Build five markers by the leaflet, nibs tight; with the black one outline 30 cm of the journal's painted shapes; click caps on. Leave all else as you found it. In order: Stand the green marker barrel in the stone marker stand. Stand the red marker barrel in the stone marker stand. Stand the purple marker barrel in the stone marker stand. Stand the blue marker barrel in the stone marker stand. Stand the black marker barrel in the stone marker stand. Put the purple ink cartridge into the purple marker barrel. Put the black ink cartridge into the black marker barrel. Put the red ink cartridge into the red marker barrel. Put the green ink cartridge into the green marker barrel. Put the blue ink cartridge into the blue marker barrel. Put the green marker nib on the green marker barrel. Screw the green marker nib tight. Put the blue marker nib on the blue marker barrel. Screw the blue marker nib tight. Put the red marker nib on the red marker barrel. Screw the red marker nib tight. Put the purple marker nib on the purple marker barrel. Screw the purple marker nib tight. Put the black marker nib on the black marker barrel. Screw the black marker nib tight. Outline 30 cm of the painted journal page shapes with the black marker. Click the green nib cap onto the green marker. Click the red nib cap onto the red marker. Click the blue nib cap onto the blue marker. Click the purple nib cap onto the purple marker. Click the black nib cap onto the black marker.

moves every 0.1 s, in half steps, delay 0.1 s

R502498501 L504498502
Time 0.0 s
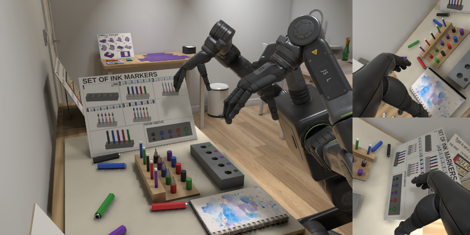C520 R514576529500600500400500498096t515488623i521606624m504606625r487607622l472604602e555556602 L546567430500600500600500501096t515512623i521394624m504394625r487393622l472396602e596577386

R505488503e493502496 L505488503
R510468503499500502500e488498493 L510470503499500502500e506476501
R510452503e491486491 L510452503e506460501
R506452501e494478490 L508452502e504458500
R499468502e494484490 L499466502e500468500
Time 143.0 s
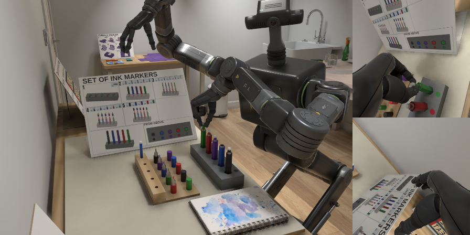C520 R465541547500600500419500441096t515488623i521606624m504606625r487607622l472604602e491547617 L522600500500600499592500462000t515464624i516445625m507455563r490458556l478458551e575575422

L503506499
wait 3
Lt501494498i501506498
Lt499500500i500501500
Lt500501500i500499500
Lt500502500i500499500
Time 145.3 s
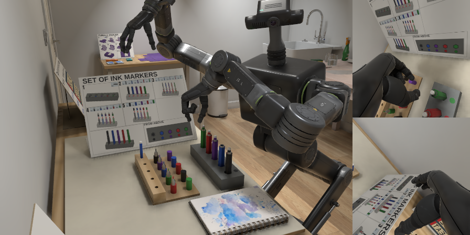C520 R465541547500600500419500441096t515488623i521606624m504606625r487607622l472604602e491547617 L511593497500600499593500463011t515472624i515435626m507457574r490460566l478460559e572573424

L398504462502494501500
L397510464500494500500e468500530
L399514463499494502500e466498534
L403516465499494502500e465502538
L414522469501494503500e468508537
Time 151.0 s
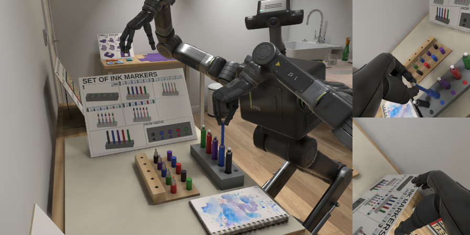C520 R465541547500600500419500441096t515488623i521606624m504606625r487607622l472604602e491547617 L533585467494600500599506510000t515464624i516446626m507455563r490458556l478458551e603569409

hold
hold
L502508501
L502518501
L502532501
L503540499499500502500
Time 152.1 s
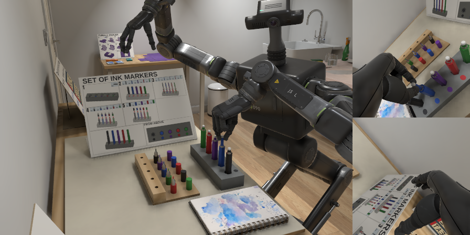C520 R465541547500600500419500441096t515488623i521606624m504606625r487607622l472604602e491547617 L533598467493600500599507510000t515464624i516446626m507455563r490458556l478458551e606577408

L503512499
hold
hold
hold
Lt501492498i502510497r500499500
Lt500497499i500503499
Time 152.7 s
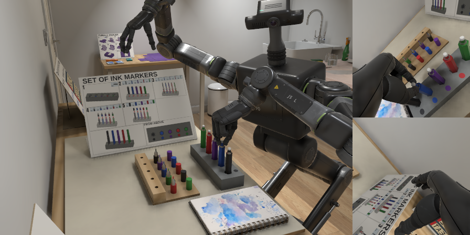C520 R465541547500600500419500441096t515488623i521606624m504606625r487607622l472604602e491547617 L533601467493600500599507510000t515464624i516446626m507455563r490458556l478458551e606579408

Lt500501500i500499500r500501500
Lt500501500i500499500r500501500
Lt500502500i500498500
Lt500502500i499498500
Lt500506500i499493499m500500502r500500501l500501501
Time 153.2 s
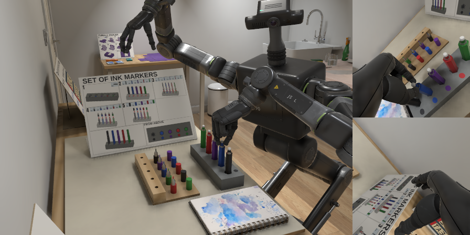C520 R465541547500600500419500441096t515488623i521606624m504606625r487607622l472604602e491547617 L533601467493600500599507510002t515466624i516444626m507455563r490458556l478458551e606579408

Lt500506500i499492499r500502503l501503503
Lt500504500m500501507r500501506l501502505
Lt500501500m500503506
L503492499t500502500i500495500m499501507r500500503e499492502
L503480499m499500505r500500502l500500502e500482500
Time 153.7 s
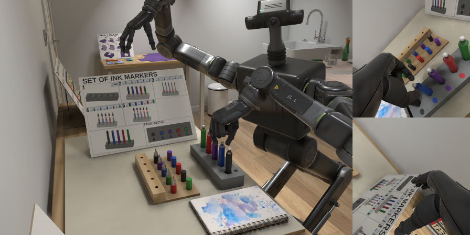C520 R465541547500600500419500441096t515488623i521606624m504606625r487607622l472604602e491547617 L533601467493600500599507510011t515472624i515435625m507456569r490459561l479461555e606579408

L493470496500504500500r500500502
L475468491498514499500m500500502l500500502
L451480485499524497500t500501500r500500502l500500502
L431498476499532497500m500500501r500500502
L418516471499536497500l500500502
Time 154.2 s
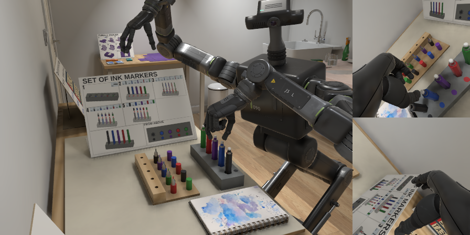C520 R465541547500600500419500441096t515488623i521606624m504606625r487607622l472604602e491547617 L528595465494600500600506501015t515474624i515431625m506457574r490459564l479461558e604576409

L414526469497538496500
L416532470497538496500
L418536471499538497500
L421540473500538500500i500501500
L425544475500538500500
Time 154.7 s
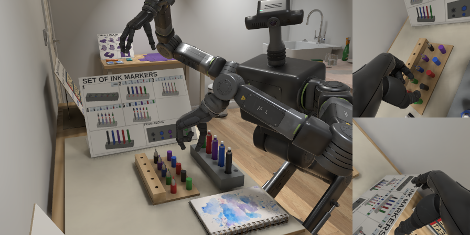C520 R465541547500600500419500441096t515488623i521606624m504606625r487607622l472604602e491547617 L507602457499600500595501469015t515474624i515431625m506457574r490459566l478461560e594581412

L437548477498534499500
L455550482498528499500
L476542489498518499500
L491534495500508500500e494512506
L500520500
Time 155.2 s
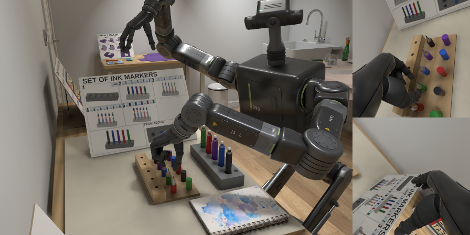C520 R464541547500600500419500441096t515488623i521606624m504606625r487607622l472604602e491547617 L492614452501600500584499445015t515474624i515432625m506457574r490459566l478461560e583587418

L503508499
hold
hold
L503512499
L503524499499500502500t500498500i499502500
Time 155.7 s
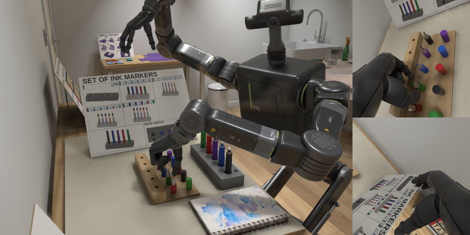C520 R465541547500600500419500441096t515488623i521606624m504606625r487607622l472604602e491547617 L492617452500600500583500444015t515474624i515432625m506457574r490459566l478461560e583588418

L503530499t500492500i500508500
L502522501t500489500i500511500
L502512501t501495499i501505499l501500499
L502504501500502500500t501500500i500501500l501500500
Lt501494498i501506498m500500499l500500499
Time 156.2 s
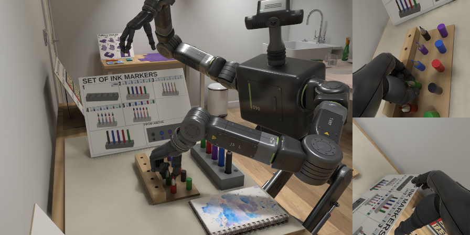C520 R465541547500600500419500441096t515488623i521606624m504606625r487607622l472604602e491547617 L492623452500600500583500444005t515468625i515439626m506457574r490459566l479461560e584591418

Lt501487496i502513496m500500497r500500497l500500497
L503498499t502482494i503517494
Lm500500497
Lt501484495m500500497r500500497l501499497
Lt501485495m500500497
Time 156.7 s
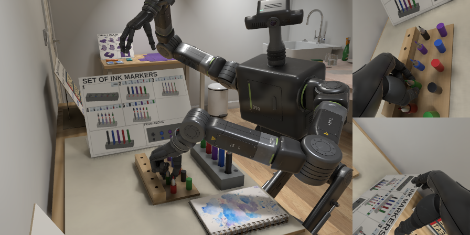C520 R465541547500600500419500441096t515488623i521606624m504606625r487607622l472604602e491547617 L492623452500600500583500444003t515467624i516440625m506456571r490460563l479461557e584591419

L503494499m500500497r500500497
L503484499m500500497r500500497l500500498
L504470502502498501500
L509456512502490501500t502485495m500500497r500499497l500500498
L517450523500480500500
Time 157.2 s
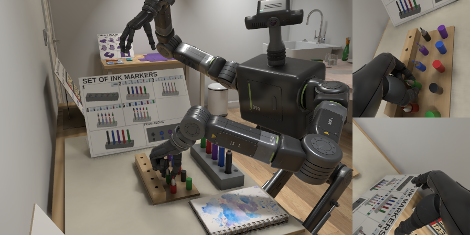C520 R465541547500600500419500441096t515488623i521606624m504606625r487607622l472604602e491547617 L492620452500600500583500444003t515467624i516440625m506456567r491460559l479460553e584590418

L527446538500472500500m500500497l500499499
L537448550500466500500m500499498r499499499l500499499
L541450559500462500500e504464493
L542452564500460500500
L544452565500460500500
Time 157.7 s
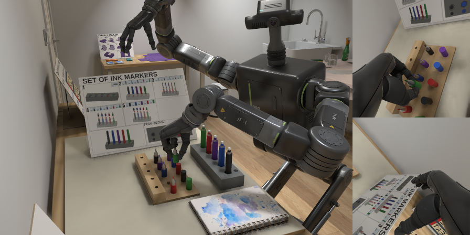C520 R465541547500600500419500441096t515488623i521606624m504606625r487607622l472604602e491547617 L499608463500600500594500466004t515467624i516440625m506455563r490458557l478459551e586584416

L545456568501460498500
L545458568501460498500
L545460568500460500500
L545460568500460500500
L547464569501460498500
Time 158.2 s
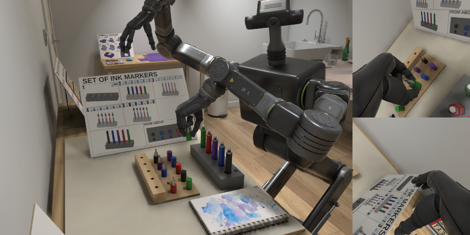C520 R465541547500600500419500441096t515488623i521606624m504606625r487607622l472604602e491547617 L509598479500600500600500500004t515467624i516440625m506455563r490458556l478459551e580574419

L545468568503462499500e452436546
L543472567500464500500e460416549
L537482557500468500500e470416547
L532494545500474500500e478434540
L521508528501482498500e487458527
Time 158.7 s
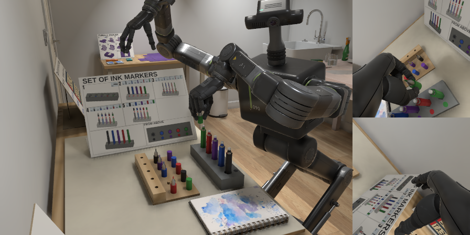C520 R465541547500600500419500441096t515488623i521606624m504606625r487607622l472604602e491547617 L519591496499600500595501532004t515467624i516440625m506455563r490458556l478459551e569557430

L511516513e496478511
L505512503e499492506
Le499500502
hold
hold
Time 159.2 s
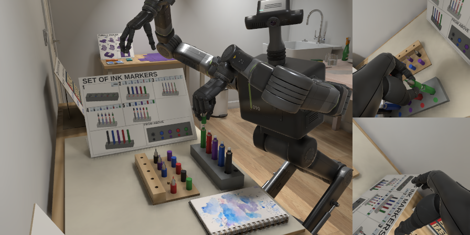C520 R465541547500600500419500441096t515488623i521606624m504606625r487607622l472604602e491547617 L522593500500600500592500539004t515467624i516440625m506455563r490458556l478459551e567551434

L502500501
L501502498e504490500
L501504498500498500500e507482499
L501504498e507482499
L503506499e505488498
L503508499
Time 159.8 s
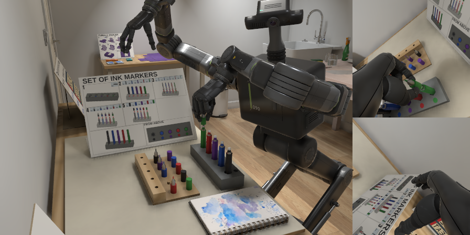C520 R465541547500600500419500441096t515488623i521606624m504606625r487607622l472604602e491547617 L522594500500600500592500540004t515467624i516440625m506455563r490458556l478459551e568548434

L503508499
L503510499
L503510499
L503508499
L504508500
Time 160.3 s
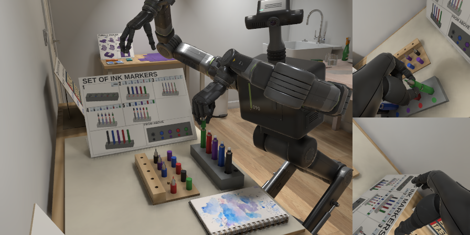C520 R465541547500600500419500441096t515488623i521606624m504606625r487607622l472604602e491547617 L522597500500600500592500540004t515467624i516440625m506455563r490458556l478459551e568549434

L504508502t503485495m500500499r500499499l500499499
L502506501
L503502499
hold
hold
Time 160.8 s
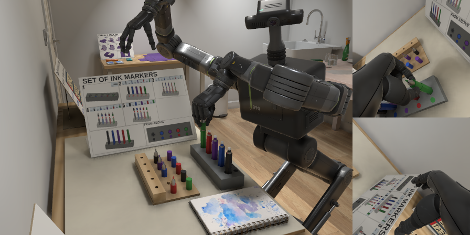C520 R465541547500600500419500441096t515488623i521606624m504606625r487607622l472604602e491547617 L522599500500600500592500540004t517467624i516440625m506455563r490457556l478458551e568550434

hold
L503498499500526500500
L503498499500556500500
L503498499502584501500
L503498499502600501500e556552439
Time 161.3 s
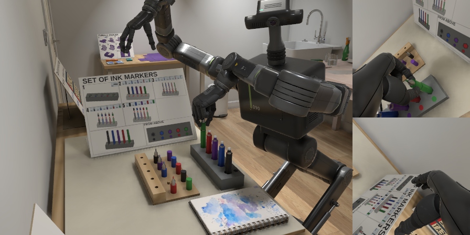C520 R465541547500600500419500441096t515488623i521606624m504606625r487607622l472604602e491547617 L522599500500600500599500516004t517467624i516440625m506455562r490457556l478458550e571552430

L503500499502606501500
L503498499502606501500t499485495
L503498499502604501500
L503498499502602501500
L503498499500604500500
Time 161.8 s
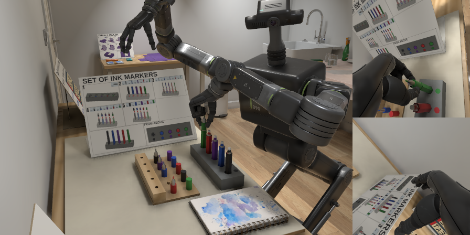C520 R465541547500600500419500441096t515488623i521606624m504606625r487607622l472604602e491547617 L522599500500600500574500432004t517467624i516440625m506455562r490457556l478458550e581566419

L500498500500608500500
L502498501502612501500
L503500499502614501500
L503500499499614502500e430510562
L503498499499614502500e431484567
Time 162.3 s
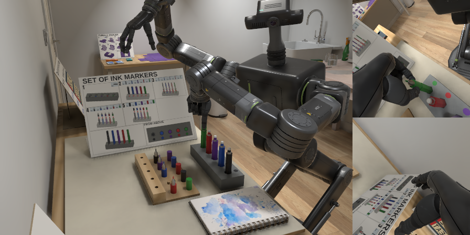C520 R464541547500600500419500441096t515488623i521606624m504606625r487607622l472604602e491547617 L522599500500600501488501401004t517467624i516440625m506455562r490457556l478458550e570577426

L503498499499614502500e440444568
L503498499499612502500e452414567
L503498499499612502500e459410571
L503498499499612502500e465412577
L500498500499612502500e473418579
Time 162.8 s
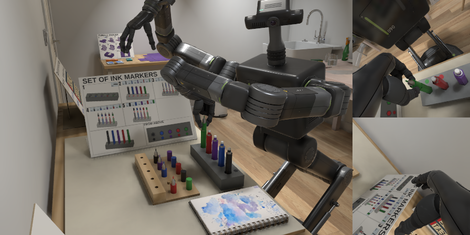C520 R465541547500600500419500441096t515488623i521606624m504606625r487607622l472604602e491547617 L522599500500600501410500456004t516467624i516440625m506455562r490457556l478458550e557564442

L500498500499612502500e484406583
L503498499500602500500e496412573
L503498499498586499500i502515495e504430559
L504498500500558500500t500493498i501507498e502460538
Lt500501500i500499500
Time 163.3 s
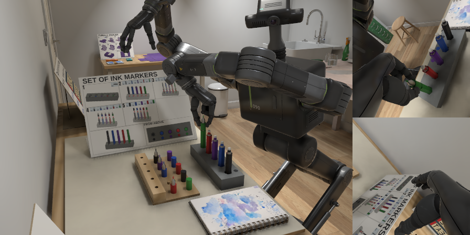C520 R465541547500600500419500441096t515488623i521606624m504606625r487607622l472604602e491547617 L522599500501600500408500538004t516467624i516440625m506455562r490457556l478458550e554543460

L501498498501506503500
Lt500501500i500499500
L503498499499484502500t500502500i500498500
L502498501500458500500t500502500i500498500e494528483
L503498499500428500500t500502500i500498500e495552459
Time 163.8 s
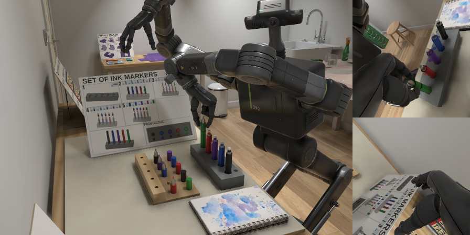C520 R465541547500600500419500441096t515488623i521606624m504606625r487607622l472604602e491547616 L522599500500600500407500537008t516470624i516437625m506455562r490457556l478458550e554541461

L504498497500406500500i500498500m500501503r500501502l500501502
L504498497500392500500t499501500i499498500m500501506r500501504l500501503e515544435
L504498500502388501500t499501500l501503504
L504498500503388499500m500502504r500501506l501502505e542508427
L503496499502388501500m500500505l500500503e553504424
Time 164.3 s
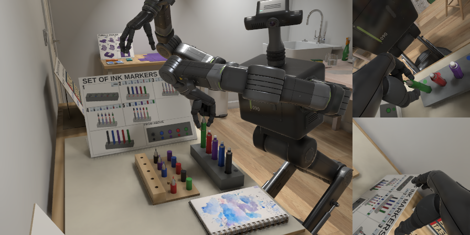C520 R465541547500600500419500441096t515488623i521606624m504606625r487607622l472604602e491547616 L522599500499600500411499454011t515471624i515434625m506456568r490458559l478460554e557551447

L503496499500386500500t500501500m500500505r500501505l500500503e559524418
L503498499502388501500m500499504r500501503
L503498499502386501500r500500502l501501503
L502496501502386501500m500499502r500500501e580458450
L504496502502388501500r500500501
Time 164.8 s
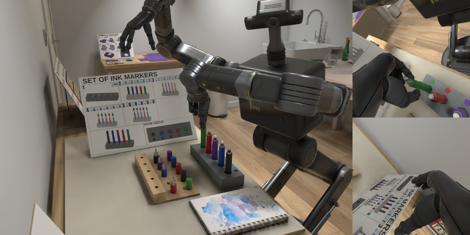C520 R465541547500600500419500441096t515488623i521606624m504606625r487607622l472604602e491547617 L522599500501600500490500401011t515472624i515434625m506457573r490460565l479461559e573552428

L504496500501386503500e579408493
L504498500501392503500e573380524
L504496502501402503500
L504498502499414502500e545356600
L503498499499430502500
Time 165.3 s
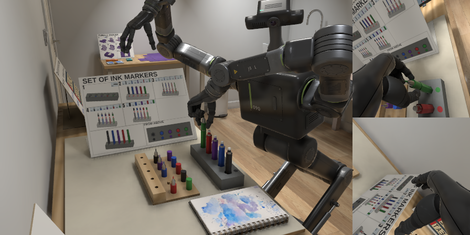C520 R465541547500600500419500441096t515488623i521606624m504606625r487607622l472604602e491547617 L522599500500600500573500432012t515472624i515434625m507456574r490460566l479461560e591528430

L504498497500446500500
L504498497500456500500
L504498497500458500500
L503498499500458500500e512456591
L504498500500450500500e503480552
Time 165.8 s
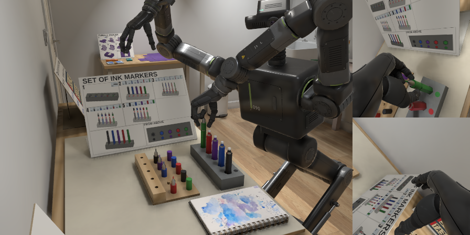C520 R465541547500600500419500441096t515488623i521606624m504606625r487607622l472604602e491547617 L522599500500600500595500470012t515472624i515434625m507456574r490460566l479461560e597504458

L503498499500440500500e494494528
L501496498499434502500e486496529
L500498500500424500500e472502526
L500498500500408500500e451514519
L502498501500392500500e430528512
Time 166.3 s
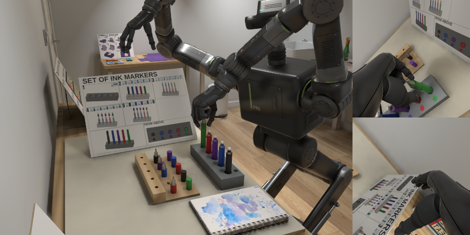C520 R465541547500600500419500441096t515488623i521606624m504606625r487607622l472604602e491547617 L522599500500600500597500526012t515472624i515434625m507456574r490460566l479461560e596501467

L502498501500386500500e412544506
L504498502500388500500e403558502
L504500500500386500500e397572496
L504500500501386498500e400584491
L504500500501386498500e403598486
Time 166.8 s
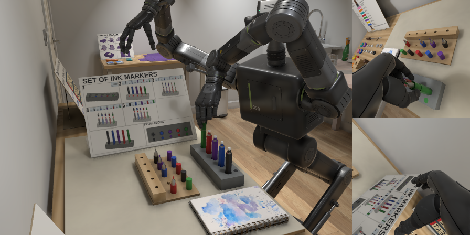C520 R464541547500600500419500441096t515488623i521606624m504606625r487607622l472604602e491547616 L521599500499600500533500595012t515472624i515434625m507456574r490460566l479461560e575512468

L504500500501394498500e417602482
L503500499501410498500e439584487
L503500499501436498500t500496500i500505500
L504500500501468498500t500491500
Lt499496500i500505500
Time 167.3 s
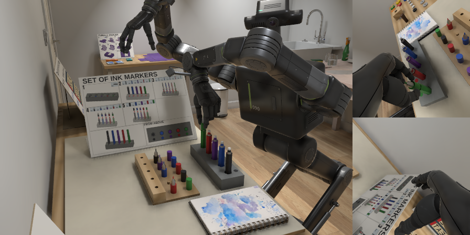C520 R464541547500600500419500441096t515488623i521606624m504606625r487607622l472604602e491547616 L521599500499600500459500591009t515471624i515436625m507456574r490460566l479461560e558532465

Lt500497500i501505500
Lt500497499i501506498m500501499
Lt501490497i502511496m500500497r500500497l500499498
Lt502483494i503516493l501500497
L503498499500502500500t501489497i501509497m500500497r500500497
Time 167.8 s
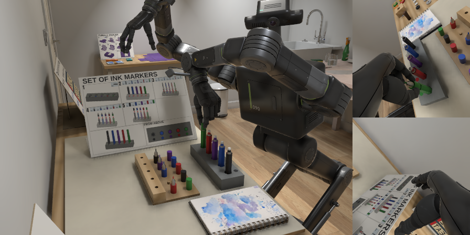C520 R465541547500600500419500441096t515488623i521606624m504606625r487607622l472604602e491547617 L522599500500600500458500591004t515468624i516440625m507456573r490460565l479461559e558532465

L503498499500524500500t500494498i500505498m500500497r500500497l501499497
L503496499500550500500m500500497r500500497l501500498
L503498499499580502500t501493498i501507498m500500497l500500498
L503498499499600502500t501491498i501508498m500500497r500500497l500500498
L504498500500610500500t501489497i502510497m500500497l500500498
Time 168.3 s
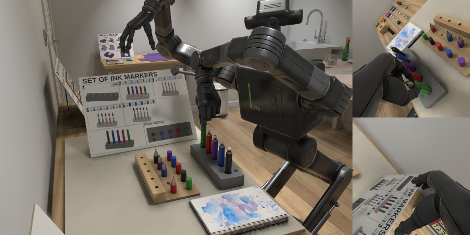C520 R465541547500600500419500441096t515488623i521606624m504606625r487607622l472604602e491547617 L521599500500600500497500600004t516467624i516440625m507456569r490460561l479461555e559531462

L503498499500612500500t500488496i502512496m500500497r500499497l500499498
L503498499500612500500t500486495i502513495m500500497l500499498e543506421
L503498499502612501500t500485495i502515495m500500497
L504498500502612501500r499499499l500499499
L503498499501614503500m500499498l500499499e560544403
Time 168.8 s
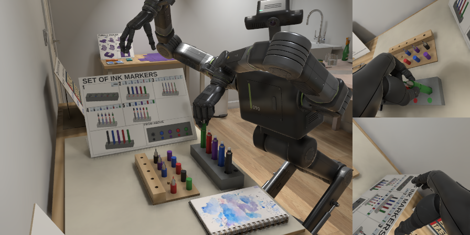C520 R465541547500600500419500441096t515488623i521606624m504606625r487607622l472604602e491547616 L522599500501600501581499558003t516467624i516440625m507456564r490459557l479459552e569532445

L503498499499614502500r500499499
L503498499500612500500
L503498499502606501500
L501498498502600501500r499498499
L501498498503594499500
